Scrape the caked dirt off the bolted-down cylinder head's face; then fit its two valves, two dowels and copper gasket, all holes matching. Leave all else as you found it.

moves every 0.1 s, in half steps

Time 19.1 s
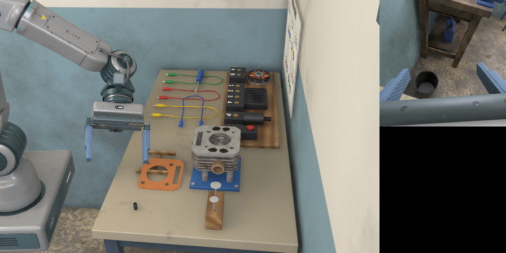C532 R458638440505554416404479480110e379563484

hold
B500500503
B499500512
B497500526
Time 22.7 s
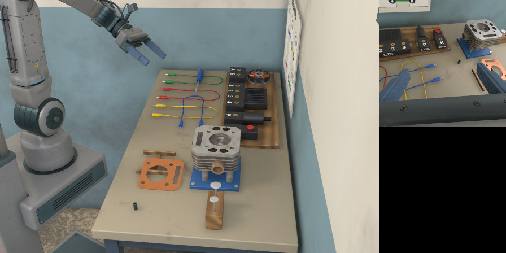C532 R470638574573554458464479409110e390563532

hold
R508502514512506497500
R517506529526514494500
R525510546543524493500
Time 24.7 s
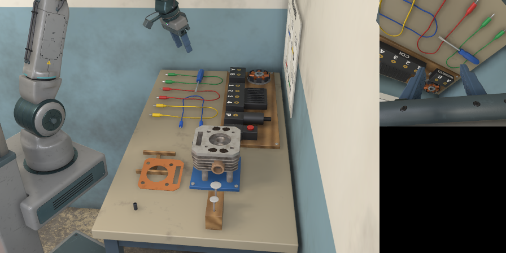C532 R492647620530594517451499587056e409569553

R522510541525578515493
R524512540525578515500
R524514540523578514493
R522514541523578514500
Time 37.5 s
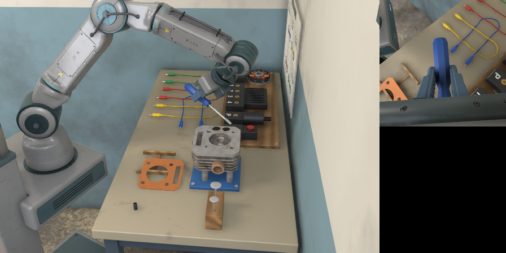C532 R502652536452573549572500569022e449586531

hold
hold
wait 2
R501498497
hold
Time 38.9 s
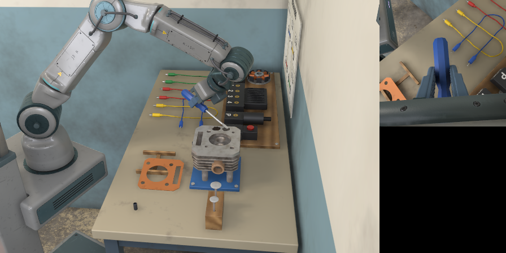C532 R499656536453573549572500569022e448585532

R456504505
R456502505
R456502505
R463502504
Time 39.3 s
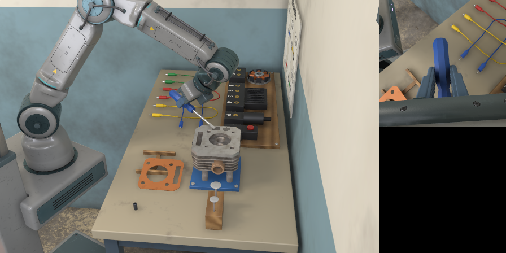C532 R489657537453573549572500569022e441580532

R494502501
R530502496
R550504494
R550504494
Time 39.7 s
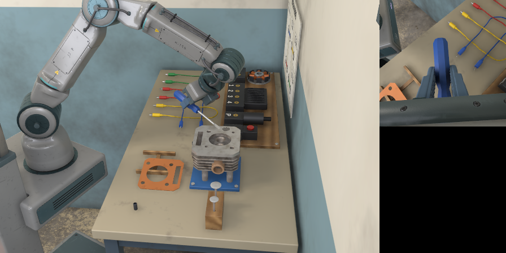C532 R495657536453573549572500569022e444582532

R550502494
R545502494
R511504498
R470504504e485486509
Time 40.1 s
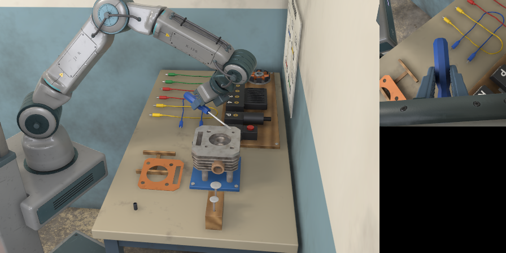C532 R500658535453573549572500569022e450587531

R450500506
R449500507
R450502506
R456502505
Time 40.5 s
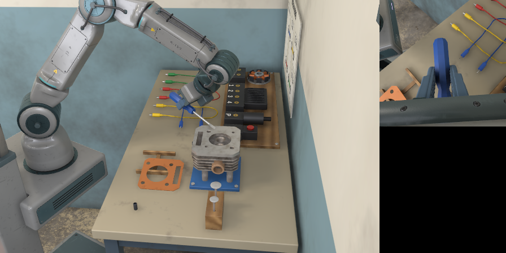C532 R489658536453573549572500569022e442580533

R491500501
R529500494502500503500
R549500492
R551500493
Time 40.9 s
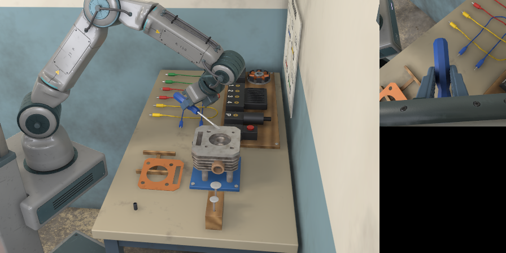C532 R494658535452573549572501569022e445582533

R550502494504500502500
R544502495
R511502498
R474500504504500502500
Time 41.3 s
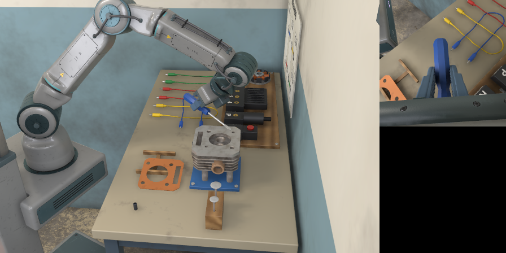C532 R500658534452572550572500569022e451587532

R453498507
R452500505
R455500506502500503500
R456496505
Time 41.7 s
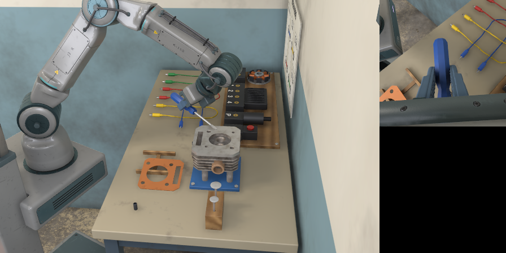C532 R490658536451571551572500569022e444582532

R472480503
R493464500
R519454496496502498500
R542454492487504494500
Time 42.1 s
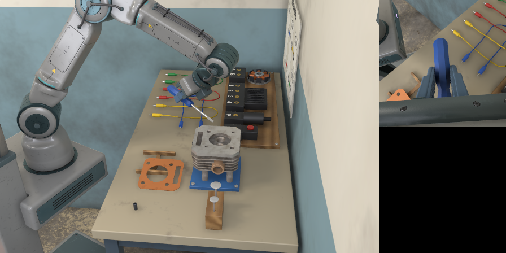C532 R491650535452572550573501568022e440579532

R571458483477508488500
R601460477466514483500
R618464472460518480500
R624466470458520476500
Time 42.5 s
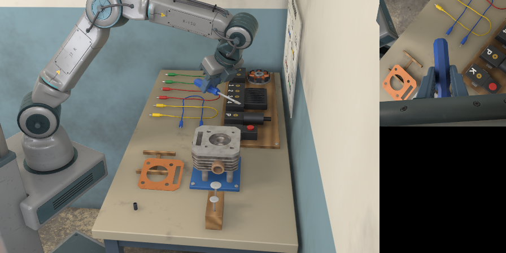C532 R512642530467588534580507559022e446584534

R620466471462518476500
R609468472468516477500
R583474479479512484500
R556482488489506490500
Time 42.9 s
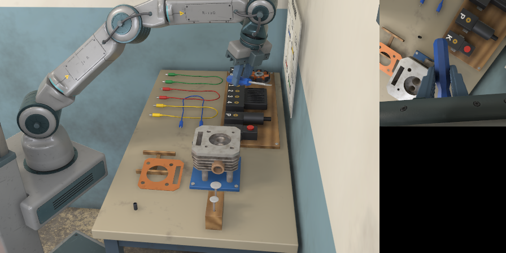C532 R531636526481596519586507550022e458595533

R528490493
R508498498499502498500
hold
hold
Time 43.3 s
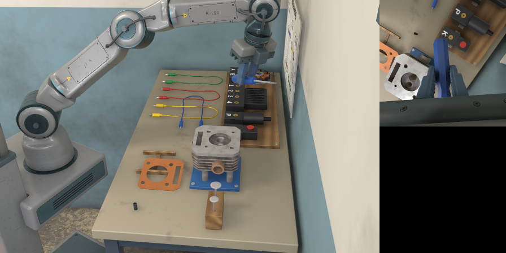C532 R535635525484597517587506548022e460598531

R495504519
R491512543502502499500
R483520573502506499500
R477524595503510498500
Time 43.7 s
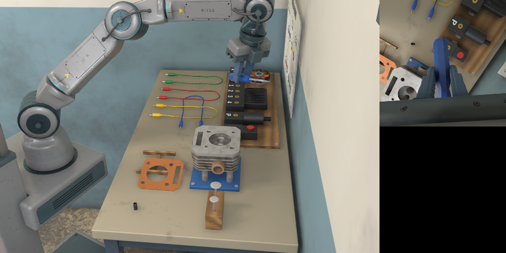C532 R532638536485597519589505546022e456594537

R473526611505514497500
R473526619507516496500
R474526620508518498500
R474526620508518498500
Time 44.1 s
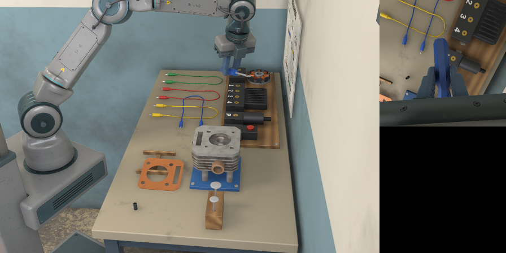C532 R526644562489596526594501534022e446586548

R474524620510520497500
R473522623511520498500
R473522623511520498500e466492544
R475524622511520498500
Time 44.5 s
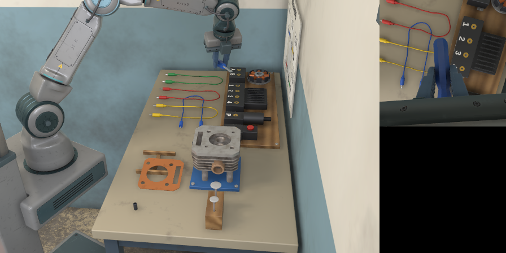C532 R520650588495594534598498520022e437583557

R472524621512522500500
R474524620513522499500
R474524620513520499500
R474526620512518500500
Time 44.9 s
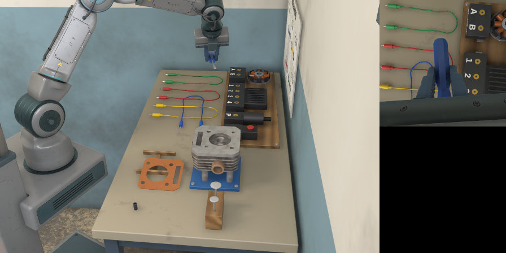C532 R515654611500591542600497506022e431583565

R474530620512518500500
R475534618512518500500
R474536616510516501500
R476544612510514501500
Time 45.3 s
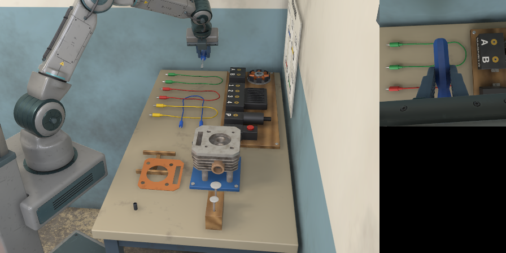C532 R508663640505587549600499492022e428586574

R479554598510512501500
R482564576507510500500
R489570544504506500500
R497574518
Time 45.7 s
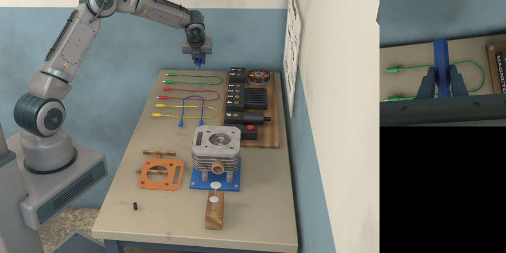C532 R504677654508585552599500485022e429593583

R501572502
R502568499
R499554498
R499540498
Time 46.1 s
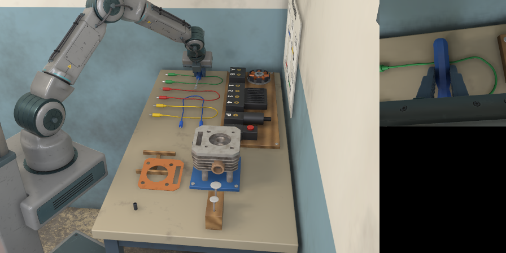C532 R505690654508585552599500485022e432598585

R499522498
R502510499
R502502499
hold
R502502499500500500500
hold
R502502499500500500518
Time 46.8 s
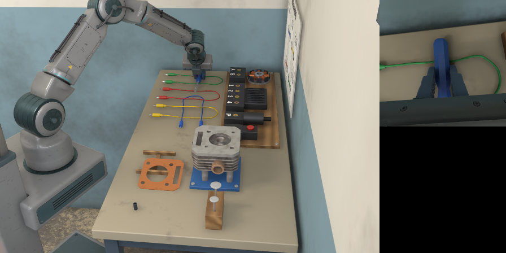C532 R504692654508585553599500485022e434599585

hold
hold
hold
R498498501
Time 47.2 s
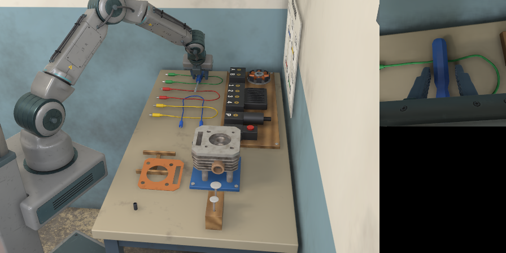C532 R505692654508585553599500485040e434599585

R498482501
R498458501e481486500
R500432500
R500416500
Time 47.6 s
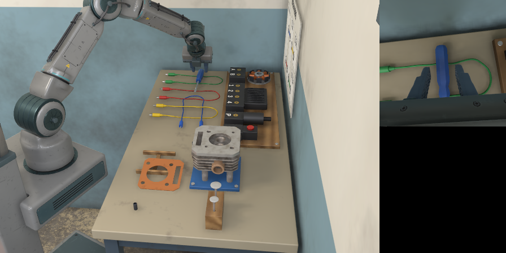C532 R505682654508585553599500485040e431596585

R500412496500502500500
R500418484498504501500
R500426458497508502500
R504434428495512503500
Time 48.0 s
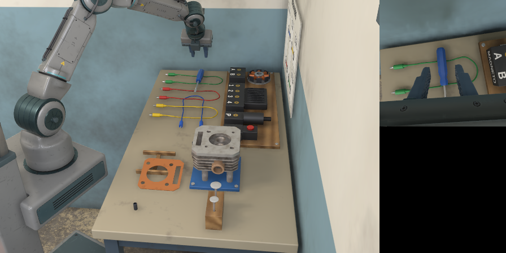C532 R505665647510586551598500481040e426589580

R505446399491516505500
R504458386489518504500
R504466379485522502500
R504472374482524501500
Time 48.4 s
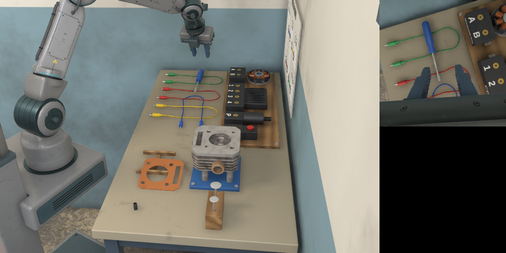C532 R506655623515590541594500467040e419580570

R505478371481526500500
R507482370481528500500
R506482369481530500500
R506484369482532497500
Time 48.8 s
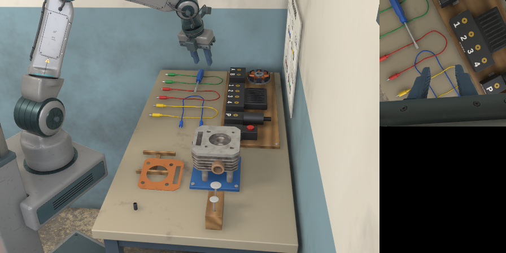C532 R508651595522594525585494448040e413573562

R507486370485532498500
R505488371489532497500
R507492370495532499500
R505492371498532501500
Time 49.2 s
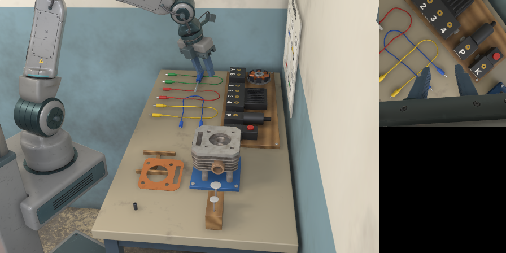C532 R509649571528595515572489432040e409569554

R504492374501530502500
R502494375504530502503
R504494374509530504500
R502498375509530504500
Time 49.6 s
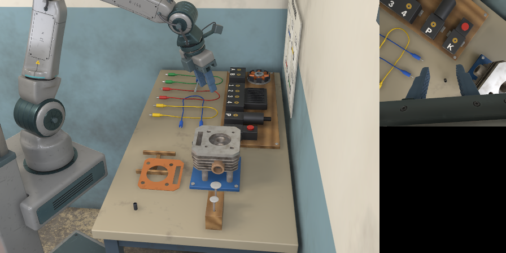C532 R510648543529595512555494417043e410568547

R502500375509528504500
R503500377509528504500
R504500374507528503500
R504504374504528502500
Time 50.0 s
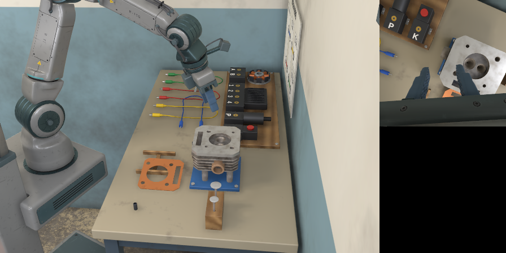C532 R512648513529595512534501406043e417569543

R504506374502526499500
R504510374499526498500
R502514375499524498500
R502520375499522498500
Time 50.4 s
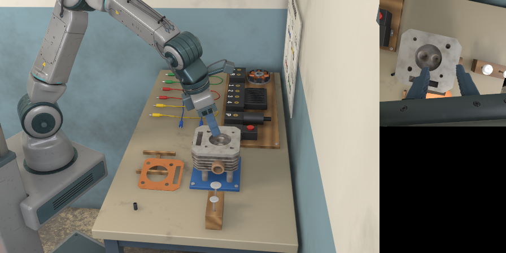C532 R513651486531595507516502401043e428573538

R503528377498520497500
R504538386498518497500
R503548412499516498500
R502556441497512499500
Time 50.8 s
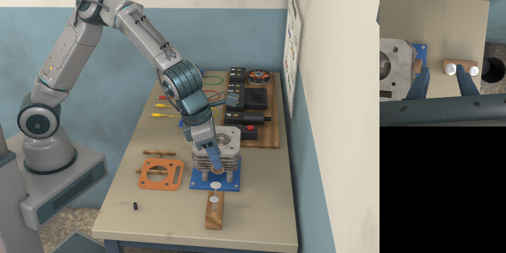C532 R514660464533594502503501400043e441579529

R500552472
R499542491499502498500
R500524500
hold
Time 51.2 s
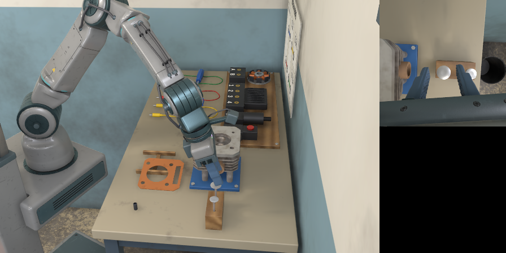C532 R514667462534594501502500400043e445582527

R499500503
hold
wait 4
R501500502
hold
